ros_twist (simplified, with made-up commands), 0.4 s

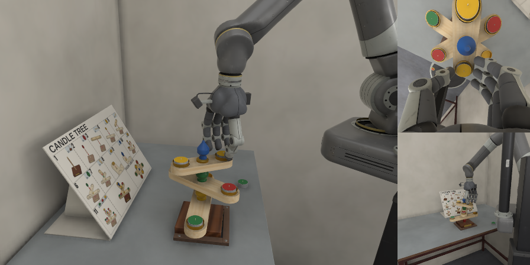R 327 395 240, 4 -2 -100, 93 -36 5, 41, tips 0 -32 176, 30 30 178, 0 32 179, -30 30 178. Base. Camera -138 942 544, 67 -65 -34, -69 -73 3

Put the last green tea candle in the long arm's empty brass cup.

twist: {linear: {x: 0.011, y: -0.045, z: 0.042}, angular: {x: 0.00, y: 0.00, z: 0.54}}
gripper: {position: 0.047}
thumb: {thumb_x: 0.000, thumb_y: -0.004, thumb_z: 0.000}
index: {index_x: 0.000, index_y: 0.006, index_z: 0.000}
middle: {middle_x: 0.000, middle_y: 0.001, middle_z: -0.002}
ring: {ring_x: 0.000, ring_y: 0.007, ring_z: 0.000}
cmd_vel: {linear: {x: 0.000, y: 0.000}, angular: {z: 0.000}}
